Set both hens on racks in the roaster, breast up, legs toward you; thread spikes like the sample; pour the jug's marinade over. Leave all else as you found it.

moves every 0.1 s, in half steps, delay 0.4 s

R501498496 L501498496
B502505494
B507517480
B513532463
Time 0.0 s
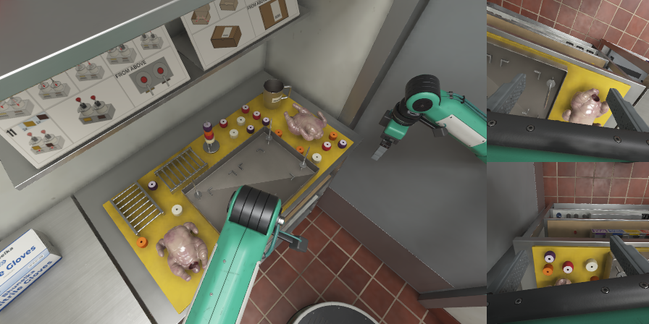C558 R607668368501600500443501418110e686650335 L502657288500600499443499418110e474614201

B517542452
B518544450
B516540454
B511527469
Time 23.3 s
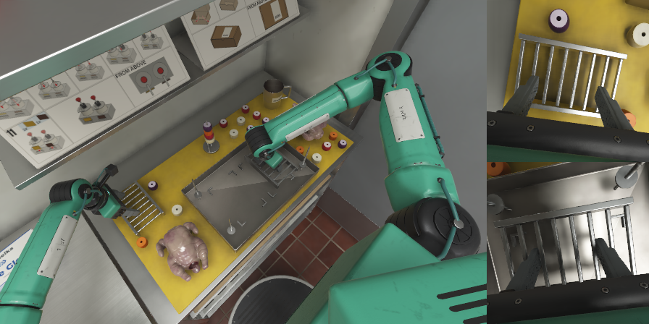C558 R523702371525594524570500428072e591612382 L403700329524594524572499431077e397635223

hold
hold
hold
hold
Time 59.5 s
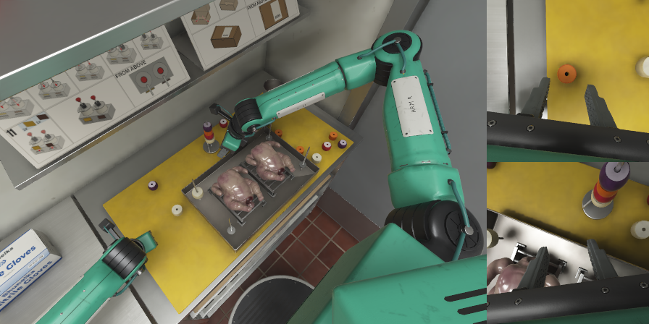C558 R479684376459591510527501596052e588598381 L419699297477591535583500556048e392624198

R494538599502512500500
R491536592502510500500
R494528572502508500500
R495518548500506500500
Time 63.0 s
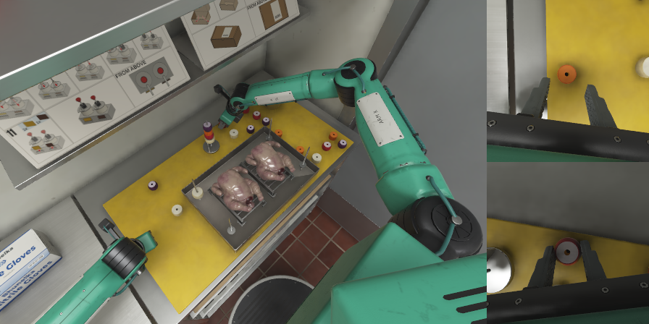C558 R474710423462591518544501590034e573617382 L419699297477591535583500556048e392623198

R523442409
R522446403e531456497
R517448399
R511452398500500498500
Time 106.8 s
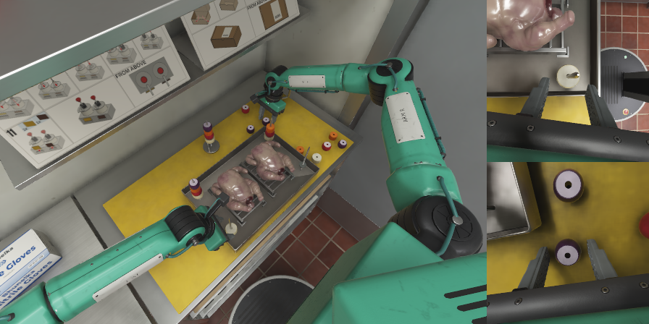C558 R520711426487598488431500572051e594616382 L485690307536590524556500417049e399616233

R500498498500500500495
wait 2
R501480494
R502460490
R511436478e526466496
R519420463
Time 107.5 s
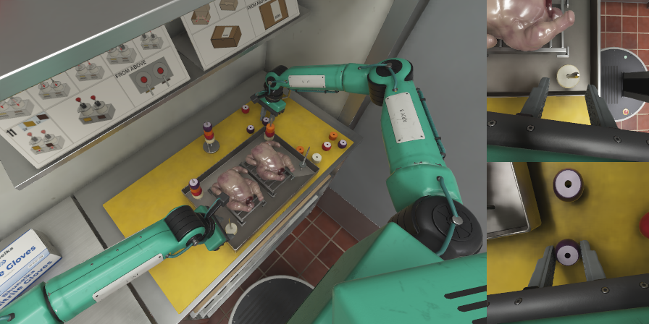C558 R520711427487598487431500572034e594616382 L485690307536590524556500417049e399616233

R523414454
R528414451
R528412451
R526412450
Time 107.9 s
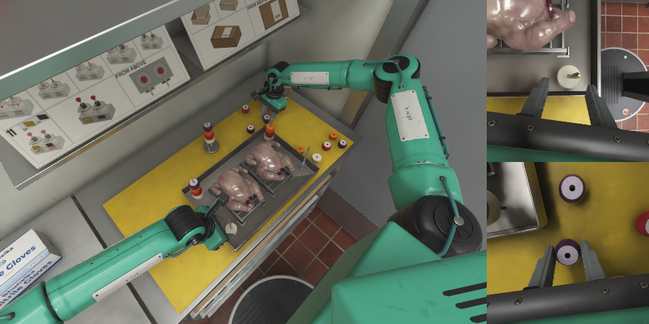C558 R521704425487598488431500572034e598612381 L485690307536590524556500417049e399616233

R524412450e545478482
R523418454e539478482
R519436463
R512456474
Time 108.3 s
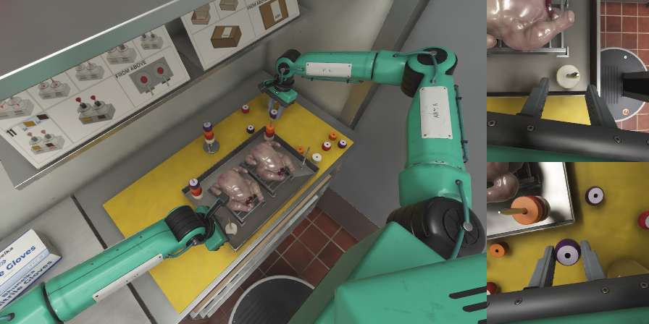C558 R526686415487598488431499572034e612605377 L485690307536590524556500417049e399616233

R507476485
hold
hold
hold
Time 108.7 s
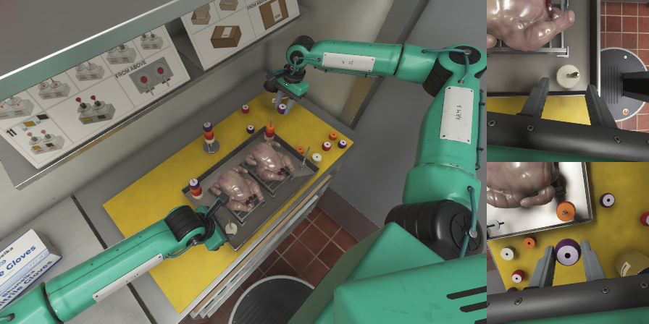C558 R531670407487598488431499572034e622601373 L485690306536590524556500417049e399616233

R481500485
R463504475
R449510470
R451514472
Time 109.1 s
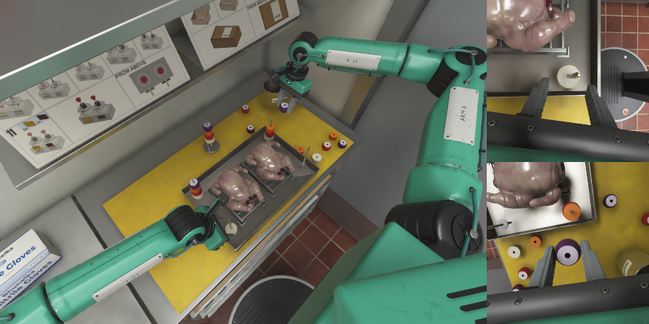C558 R532667405487598488431500572034e623601372 L485690307536590524556500417049e399616233

R470518481
R490518491
R503510497
hold
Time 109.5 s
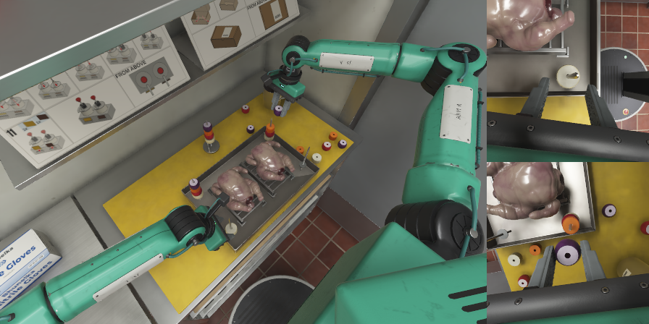C558 R525668401487598488431500572034e619600374 L485690307536590524556500417049e399616233

hold
hold
hold
hold
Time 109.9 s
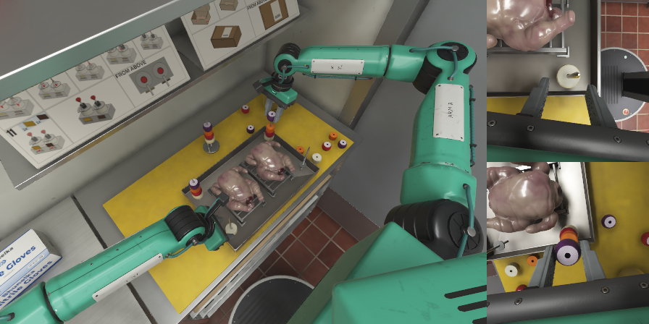C558 R521672399487598488431500572034e616601376 L485690307536590524556500417049e399616233

R500518498
R500538498e487506505
R501548496e487506505
R498542498500500500511
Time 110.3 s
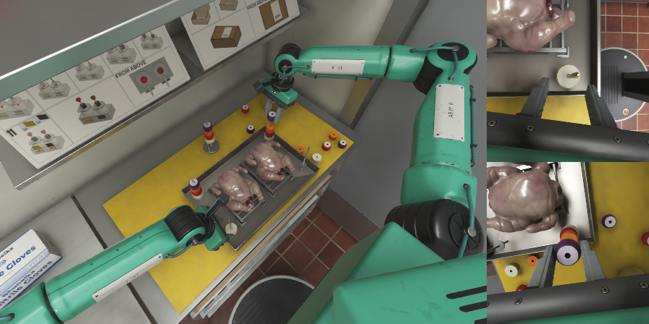C558 R521672399487598488431500572034e616601376 L485690307536590524556500417049e399616233

R498526498
R501510496
R501498496
hold
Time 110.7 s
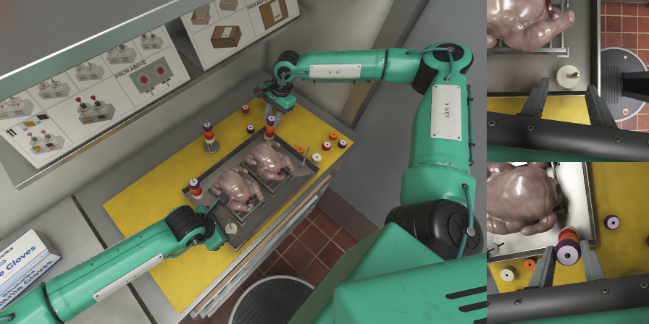C558 R521679399487598487431500572034e614602376 L485690307536590524556500417049e399617233

hold
hold
R502478498 L493502476
R506454501 L488506452
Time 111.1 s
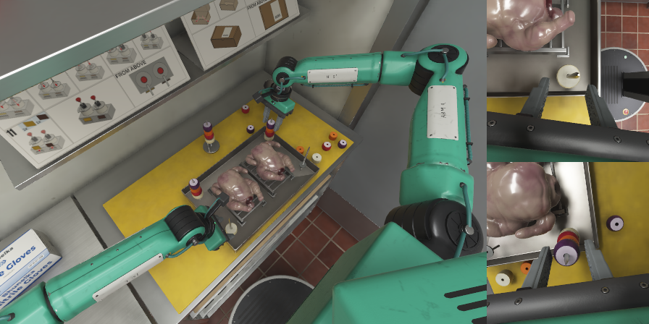C558 R521683399487598487431500572045e614603377 L485690307536590524556500417049e399616233

R507428504500502500500 L489512422
R506418510500508500500 L500516402
R505440532497526503500 L534518405
R501476558496546507505e498492500 L563518422
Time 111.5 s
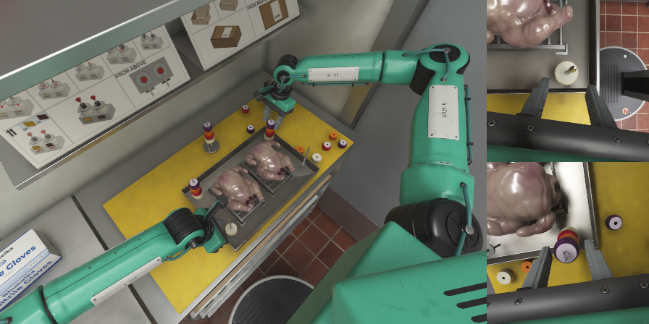C558 R522680400487598487431500572045e614603376 L484690304536590524556500417049e398617231

R498520580493562511500 L569514450
R491548586495572513503 L553508473e513524534
R481564582497574512500 L530504486e509508525
R469568575499574512500 Le504502509
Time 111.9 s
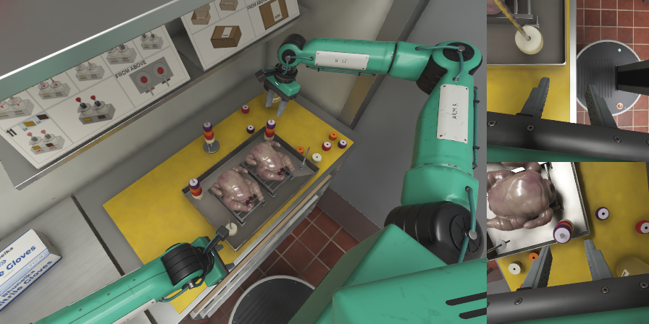C558 R523667405484598488441500581048e617600375 L487694285536590524556500417049e394620220

R456570566503572513500
R445568559505570513500
R440568556505568513500
R439564550506564512500
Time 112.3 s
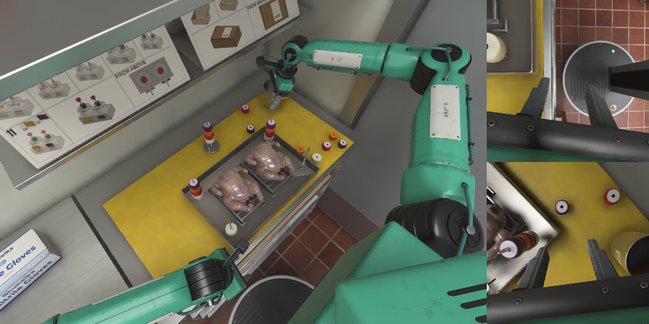C558 R520678424471596496489500599053e614602376 L497695280535590524556500417049e396625225

R449550536506552510500
R460534522506536508500e447518508
R480516508505518503500e472516504
R494502499502506500500e485512503
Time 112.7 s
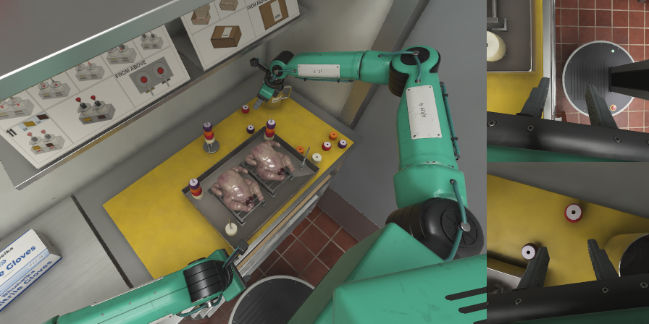C558 R509693437465593515539500592053e603606380 L496695280536590524556500417049e396626225

R500496498
hold
hold
hold
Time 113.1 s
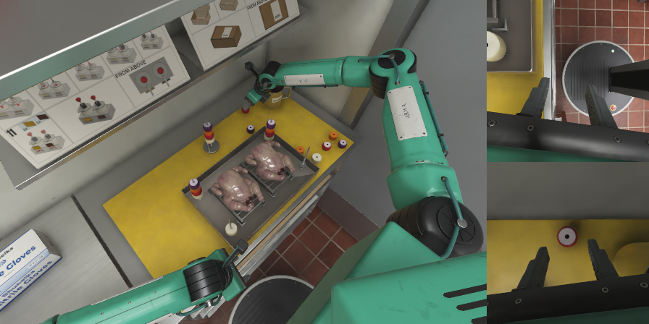C558 R502699441466591525558499581053e593610382 L496695280536590524556500417049e396625225

hold
L499500496
hold
L501500496
hold
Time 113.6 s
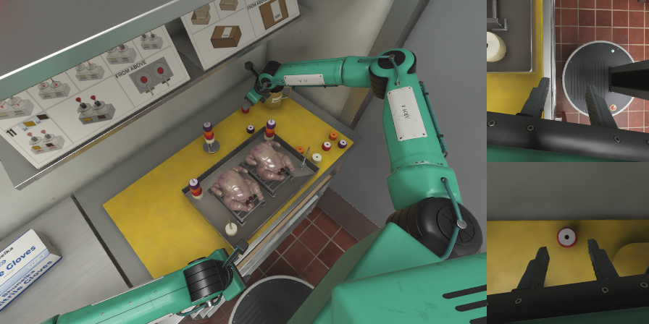C558 R502699442466591525559500581053e592610382 L496695280536590524556500417049e396626225

hold
R496512499
R489528504500502502500
R484538507
R484538507
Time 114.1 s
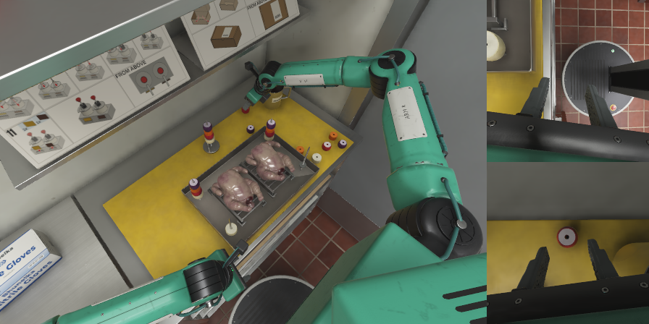C558 R502699442466591525559500581053e592610382 L496696280536590524556500417049e396626225

R487532505
R489522502502500500478
R496512501
hold
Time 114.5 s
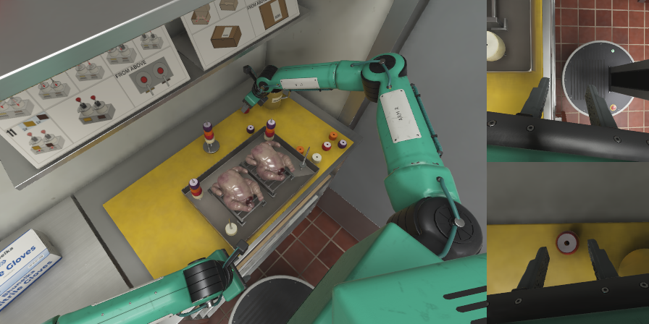C558 R499706443466591525559500581053e589613382 L496696280536590524556500417049e396626225

hold
hold
R500482492500496500500
R498460481500492500500
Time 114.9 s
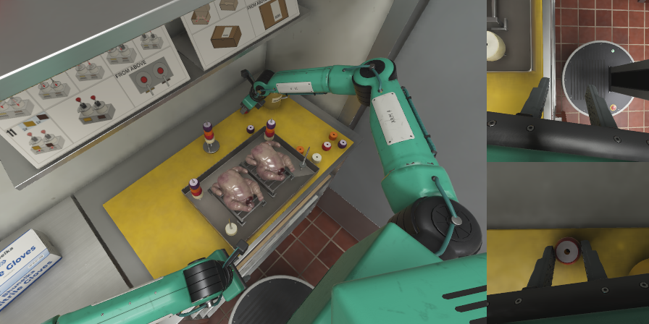C558 R497710444465590525559500580036e585617383 L496696280536590524556500417049e396626225

R495444452500478500500
R494438419500462498500
R494438402498454500500
R493438398498452500500e543476493
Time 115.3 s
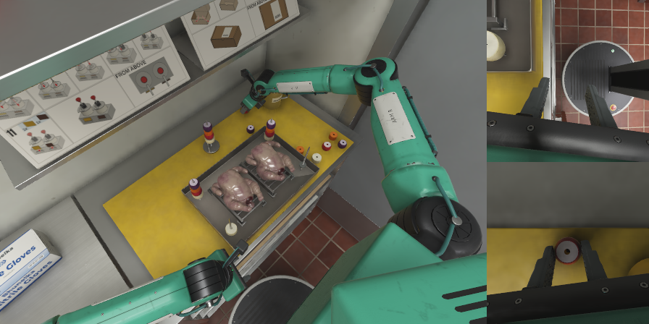C558 R497708444465590525558500582035e586616383 L496696280536590524556500417049e396626225

R491440395498450500500e534476493
R491440393498448500500
R494444392498448500500
R492446390498448500500
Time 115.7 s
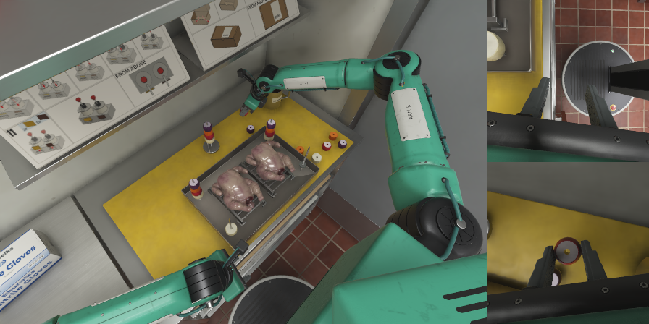C558 R496696427460590515534500594035e595611382 L497696279536590524556500417049e396626225

R495452388498448500500
R494460384498444500500
R494468382498444502500e494492501
R495472380498442502500e483488502
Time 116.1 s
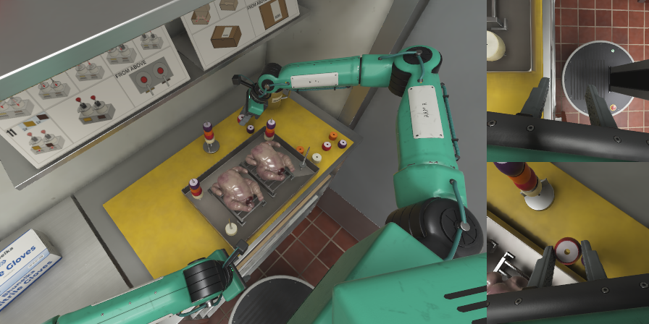C558 R495684405458591499497500600035e603606380 L496696280536590524556500417049e396626225

R497474380500442500500
R497478380500442500500
R497478380498444500500
R498478383498444500500
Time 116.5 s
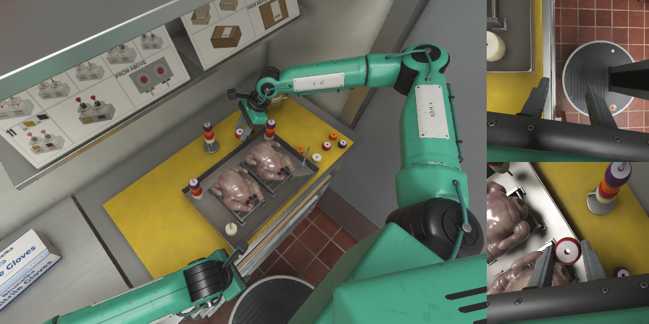C558 R493676382461590482458500591035e605604379 L496696280536590524556500417049e396626225

R498478383498442500500
R498480383500442500500e437488506
R498480383500444500500e431484505
R498480391500446500500e426486502
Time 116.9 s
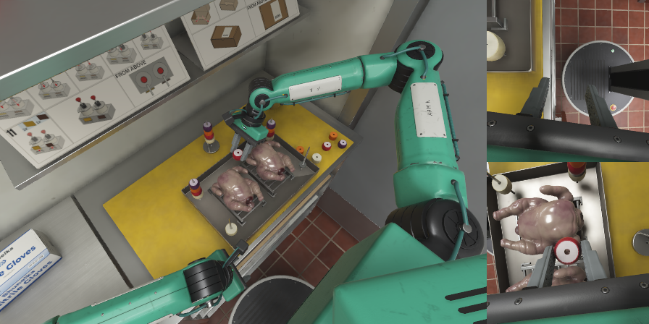C558 R493672357472590468425500566035e600603380 L496696280536590524556500417049e396626225

R502484410498456500500
R502488439498470500500
R501492467498484500500
hold
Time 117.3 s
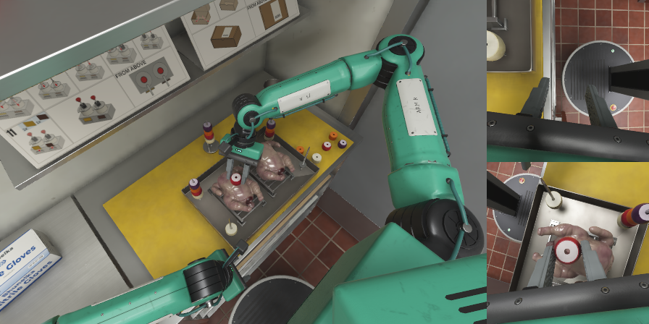C558 R492668333488590459404500529035e589600381 L496696280536590524556500417049e396626225

hold
hold
R500498498
hold
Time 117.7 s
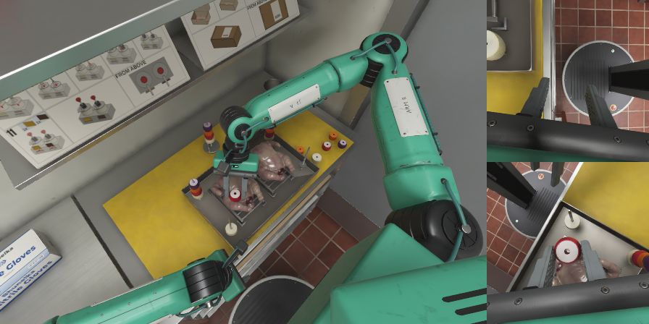C558 R492666322497590457400501510035e579599381 L496696279536590524556500417049e396626225

R499498487
R493500470
R487504448
R483506432
R486510437
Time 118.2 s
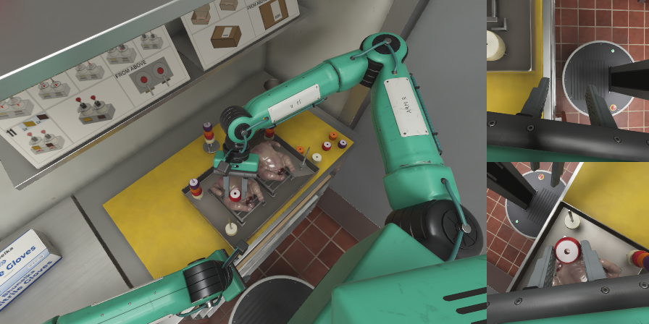C558 R492666322496590457401501510035e579599381 L496696280536590524556500417049e396626225

R492518461e466502496
R497524485e480506498
R501526496
R502536498
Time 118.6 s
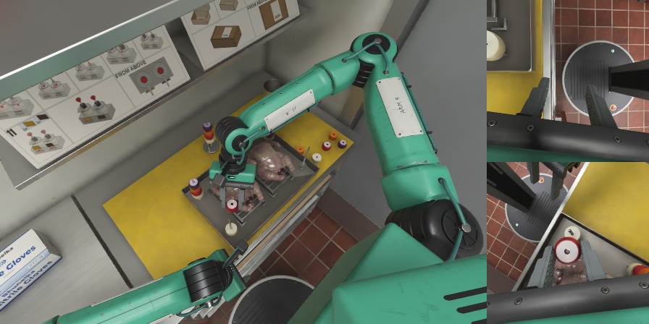C558 R490667313496590457401501510035e571599381 L496696280536590524556500417049e396626225

R502550500502500500500
R500564500
R502572498
R502566498e484532498
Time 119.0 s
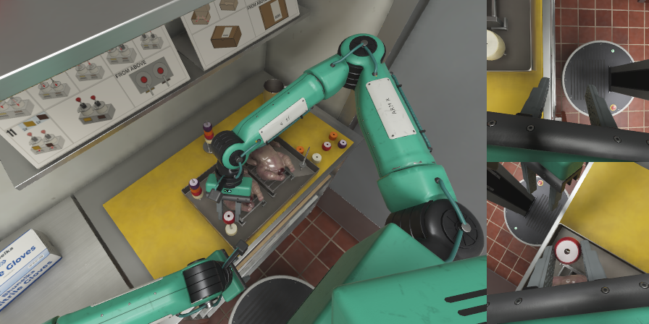C558 R488672308496590457401501510035e566600381 L496696279536590524556500417049e396626225

R502554500
R500538500500500500512
hold
R502504498
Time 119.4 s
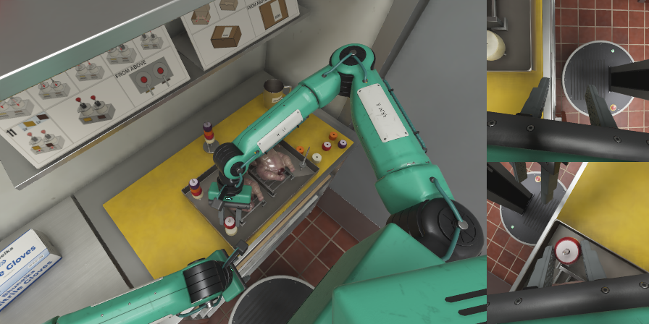C558 R488685308496590457401501510035e564607381 L496696279536590524556500417049e396626225

hold
hold
hold
hold
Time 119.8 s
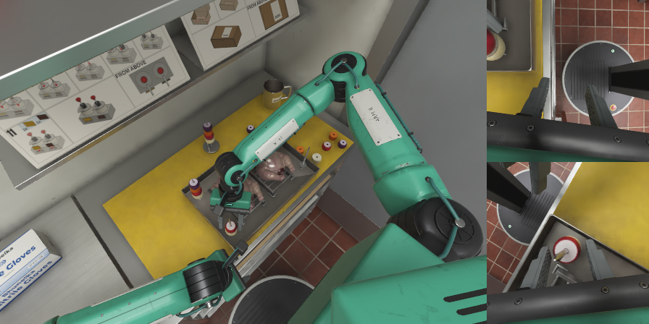C558 R488693308497590457400501510047e562611381 L496696279536590524556500417049e396626225

hold
R502498500
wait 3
R503480507
R504458519
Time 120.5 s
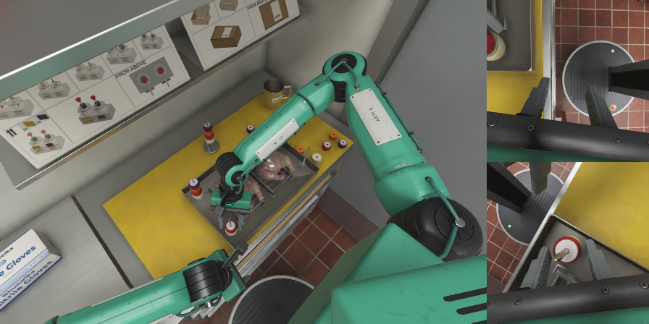C558 R489693308496590457401501510047e563611381 L496696279536590524556500417049e396626225

R511446540
R520448558
R531462581e572484506
R539478597500500500503e581492504
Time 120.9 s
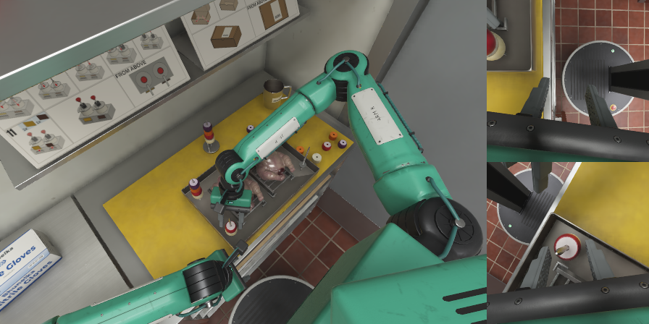C558 R489691309496590457401501510047e563610381 L496696279536590524556500417049e396626225

R546486603e584498501
R549488601e582500498
R553488600
R558490595502500500504
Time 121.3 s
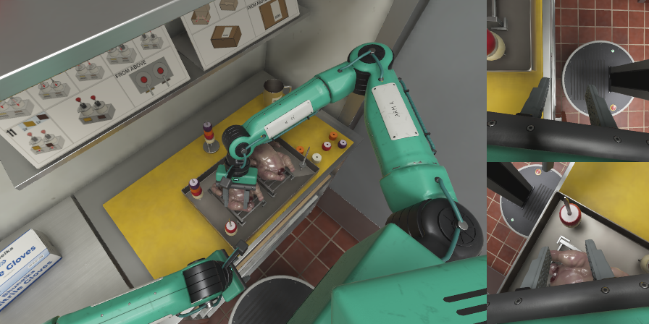C558 R493682324496590457401501510047e576606382 L496696279536590524556500417049e396626225

R565492591
R573494586e571502485
R580496580e574504482
R586498573e575508478
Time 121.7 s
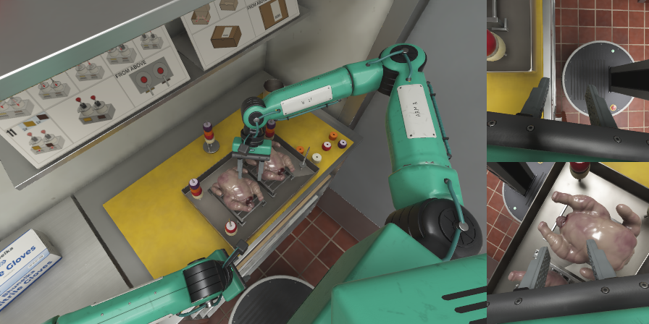C558 R504679346496590457401500510054e594606381 L496696280536590524556500417049e396626225

R591502562e571512475
R596508557e572510471
R598516549e566512470
R601526544e567512466
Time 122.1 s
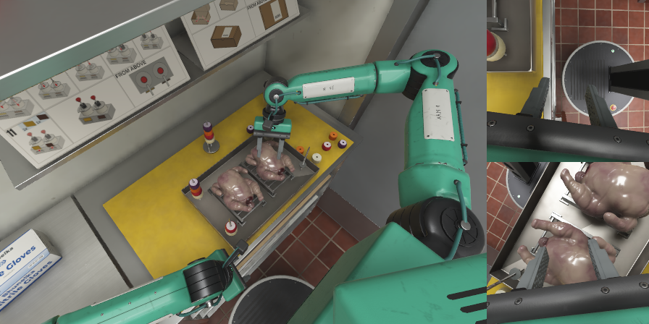C558 R520679365495590457401500510054e611607378 L496696280536590524556500417049e396625225

R598536537
R597544532
R593556525
R587562524502502500500
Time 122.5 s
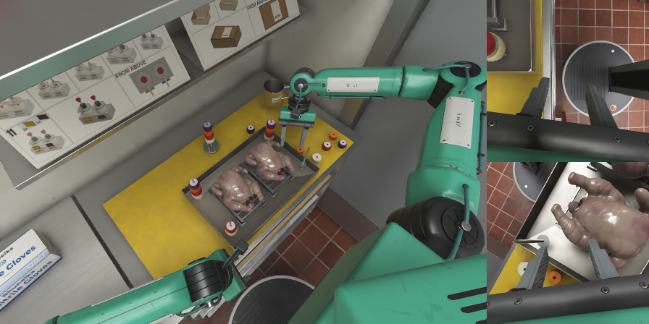C558 R541682377495590458401500510054e628610371 L497696280536590524556500417049e396626225

R566554517
R545538510
R522520503
R506504499
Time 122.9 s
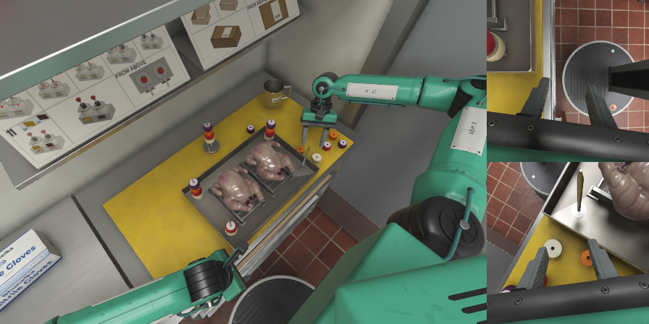C558 R561692384495590458401500511054e640614364 L497696280536590524556500417049e396626225

hold
hold
hold
hold
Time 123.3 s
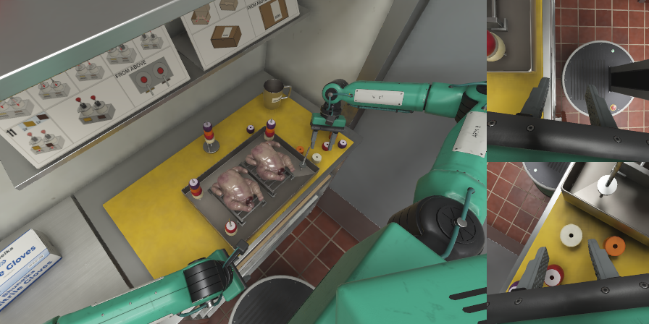C558 R569700386495591458401499511054e644615360 L496696280536590524556500417049e396626225

R498496498
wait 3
R494512488
R490528481500498498500
R490538479
R494538480
